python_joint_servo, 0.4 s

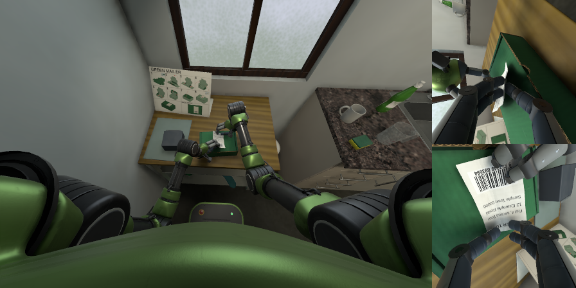R joints -17 22 80 -5 -104 -69, 584 -4 96, 5 57 -82, 8 82 57, 13, tips 0 -15 145, 12 16 146, -12 16 146. L joints -14 -10 111 13 -83 -36, 489 19 103, 56 -68 -47, -30 37 -88, 0, tips 0 8 145, 12 -7 147, -12 -7 147. Torso joints 678. Base. Camera 98 3 864, 47 2 -88, 4 -100 0
right.servo_j([-0.289, 0.379, 1.404, -0.085, -1.817, -1.202])
right.gripper.move(0.013)
right.move_thumb(0.000, -0.015, 0.145)
right.move_index(0.012, 0.016, 0.146)
right.move_middle(-0.012, 0.016, 0.146)
left.servo_j([-0.245, -0.181, 1.944, 0.221, -1.454, -0.633])
left.gripper.move(0.000)
left.move_thumb(0.000, 0.008, 0.145)
left.move_index(0.012, -0.007, 0.147)
left.move_middle(-0.012, -0.007, 0.147)
torso.move(0.678)
base.move(0.000, 0.000, 0.000)

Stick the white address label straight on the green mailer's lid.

right.servo_j([-0.290, 0.380, 1.385, -0.085, -1.800, -1.197])
right.gripper.move(0.017)
right.move_thumb(0.000, -0.018, 0.146)
left.servo_j([-0.244, -0.180, 1.942, 0.222, -1.455, -0.634])
left.gripper.move(0.001)
left.move_thumb(0.000, 0.005, 0.145)
left.move_index(0.012, -0.005, 0.146)
left.move_middle(-0.012, -0.006, 0.147)
